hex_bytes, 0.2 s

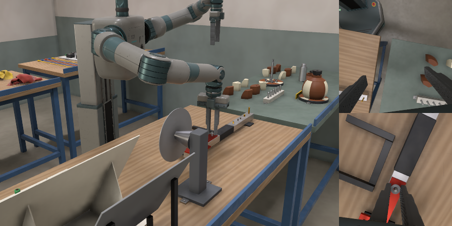R 183 586 1407, 0 100 0, 93 0 -38, 20. L 258 278 2001, 0 100 0, 31 0 95, 128. Base. Camera 648, 0 33 94, 100 1 0

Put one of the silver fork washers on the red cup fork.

807803838800800800FFB800800800800800800000800800800
